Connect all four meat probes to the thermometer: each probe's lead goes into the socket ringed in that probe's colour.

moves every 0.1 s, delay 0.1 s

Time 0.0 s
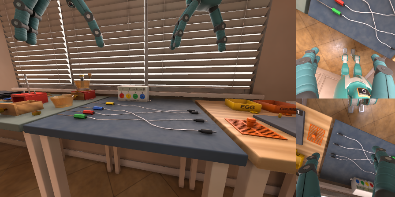C512 R535476323499600500402500478126t500425646i512574647m488574647e602431293 L451476313500600501598500522126t500575645i512426647m488426647e395432266 E487512

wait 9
Lt500499500i500501500m500501500
L500499500t500491500i500509500m500509500
L500498500t500488500i500512500m500512500
Lt500489500i500511500m500511500
Lt500492500i500511500m500511500
Lt500493500i500511500m500511500
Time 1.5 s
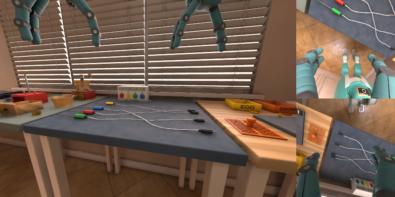C512 R535476323499600500402500478126t500425646i512574647m488574647e602431293 L451476313500600501598500522109t500564646i512438647m488438647e395432266 E487512

Lt500494500i500511500m500511500
Lt500494500i500511500m500511500
Lt500494499i500511496m500511496 B501501496
Lt500493499i500511492m500511492 B505502486
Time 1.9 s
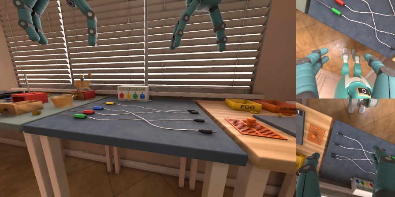C512 R535476323499600500402500478126t500425646i512574647m488574647e602431293 L451476313500600501598500522088t500556646i512450647m488450647e395432266 E487512

Lt500492500i500513486m500513486 B509503474
Lt500491497i500512487m500512487 B513504463
Lt500491494i500511492m500511492 B516505452
Lt500491490i500510496m500510496 B519506443
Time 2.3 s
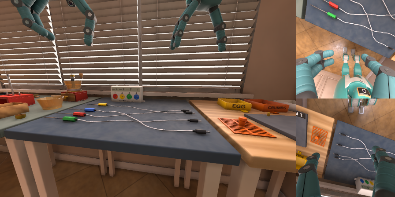C512 R535476323500600500402500478126t500425646i512574647m488574647e602431293 L451475313500600501598500522062t500547645i512467634m488467634e395432266 E487512

Lt500487487i500506499m500506499 B522507436
Lt500489490i500505500m500505500 B525508429
Lt500492494i500505500m500505500 B526508425
Lt500495498i500505500m500505500 B526508423
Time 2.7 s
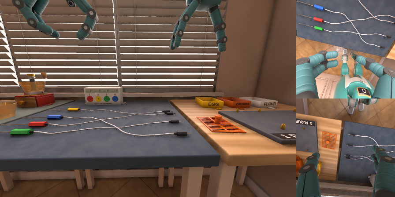C512 R535476323499600501402500478126t500425646i512574647m488574647e602431293 L451475313500600501598500522038t500531632i512476631m488476631e395432266 E487512

Lt500495500 B527508422
Lt500494500 B527508423
Lt500496500 B525508426
Lt500494498i500503499m500503499 B523508431
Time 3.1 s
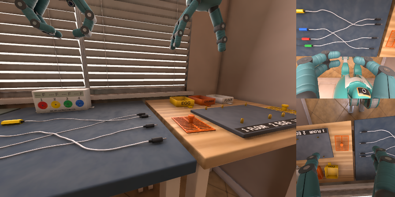C512 R535476323499600500402499478126t500425646i512574647m488574647e602431293 L451475313500600501598500522027t500525630i512481631m488481631e395432266 E487512

Lt500497500i500501500m500501500 B521507438
Lt500497499i500503499m500503499 B519506445
Lt500499501i500499501m500499501 B516505454
B512504465
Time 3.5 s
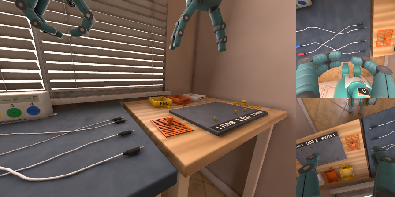C512 R535476323499600500402499478126t500425646i512574647m488574647e602431293 L451476313500600500598500522021t500520629i512482630m488482630e395432266 E487512

B508503476
Li500499500m500499500 B504501488
hold
hold
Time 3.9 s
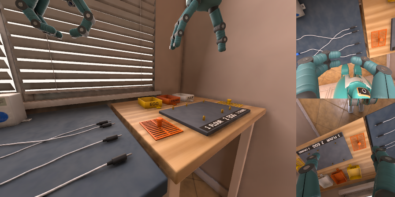C512 R535476323499600500402499478126t500425646i512574647m488574647e602431293 L451476313500600500598500522021t500520630i512482631m488482631e395432266 E487512

hold
hold
hold
hold
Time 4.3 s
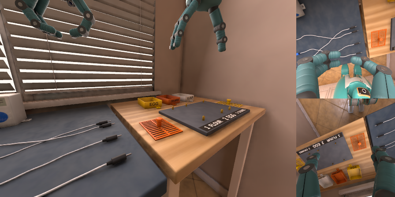C512 R535476323500600500402500478126t500425646i512574647m488574647e602431293 L451476313500600501598500522021t500520630i512481631m488481631e395432266 E487512

E510500
E534500
E567500
E599500
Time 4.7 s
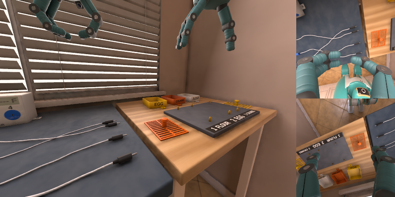C512 R542476320500600500401500486126t500425646i512574647m488574647e607431285 L458476317500600501599500514021t500520630i512481631m488481631e398432274 E492512

E621500
E629500
E621500
E597500
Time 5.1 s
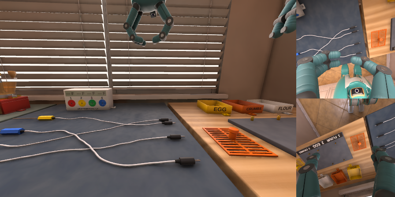C512 R582476288500600501406500535126t500425646i512574647m488574647e622431226 L507476325500600500594500465021t500520630i512481631m488481631e434432316 E521512

E561500
hold
hold
hold
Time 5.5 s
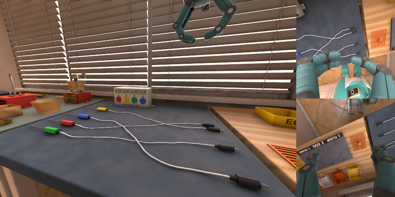C512 R595476264500600501419500559126t500425646i512574647m488574647e617431194 L532476320501600500581500442021t500520630i512481631m488481631e459432330 E536512

hold
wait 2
L502504500500495500500
L505510500500490500500
L508516500500485500500
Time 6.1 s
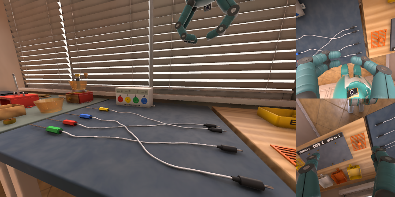C512 R595476263500600501420500560126t500425646i512574647m488574647e617431192 L534476320501600500582500443021t500520630i512481631m488481631e461432331 E537512

L509519499500480500500
L511523499500475500500
L513526499500471501500
L515529499500469500500
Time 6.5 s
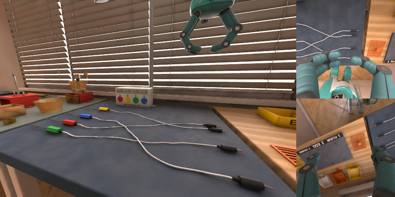C512 R595476263500600501420500560126t500425646i512574647m488574647e617431193 L537483319500600500593500464021t500520630i512481631m488481631e464434331 E537512

L515530499500469500500e513505499
L514529500500469500500
L515528499500468500500
L515529499500468500500
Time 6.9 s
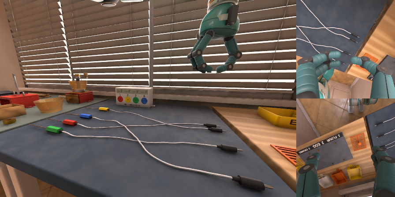C512 R595476263500600501420500560126t500425646i512574647m488574647e617431193 L544497319500600500599500514021t500520630i512481631m488481631e471437331 E537512

L515530499501469500500
L514530500501468500500
L514529499500469499500
L514528500500470499500
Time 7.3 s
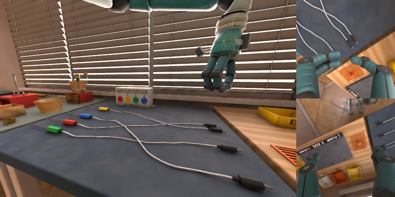C512 R595476263500600501420500560126t500425646i512574647m488574647e617431193 L550508319499600500585501553021t500520630i512481631m488481631e478441330 E537512

L513526500500472500500
L511521499500477500500
L508516499501482500500
L505510500501488500500
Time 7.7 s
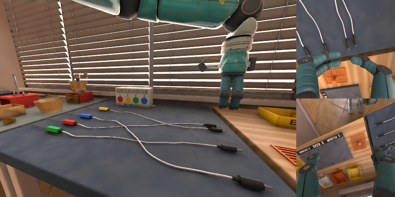C512 R595476263500600501420500560126t500425646i512574647m488574647e617431193 L556521318500600500552501586021t500520630i512481631m488481631e484446329 E537512

L503506500500493500500e504500498
L502504500500496500500e502497498
L501502500e501499499
hold
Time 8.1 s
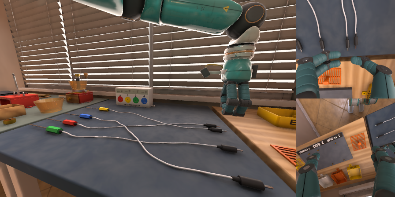C512 R595476263500600501420500560126t500425646i512574647m488574647e617431193 L558524318500600500540500592021t500520630i512481631m488481631e486447328 E537512

hold
L496507502500497500500
L491514505500495500500
L488519507499493499500
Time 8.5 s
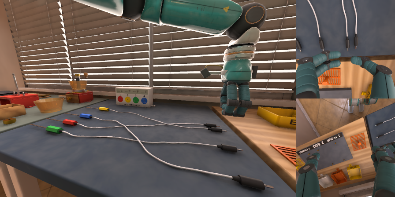C512 R595476263500600501420500560126t500425646i512574647m488574647e617431193 L558524318500600500539500592021t500520630i512481631m488481631e486447329 E537512

L487520507499492499500
L490516506500494500500
L494510504500497500500
L497506502500498500500
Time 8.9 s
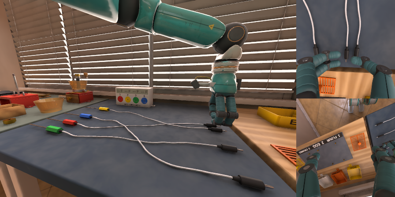C512 R595476263500600501420500560126t500425646i512574647m488574647e617431192 L553533322500600500529500596021t500520630i512481631m488481631e482451331 E537512

L498503501
hold
hold
hold
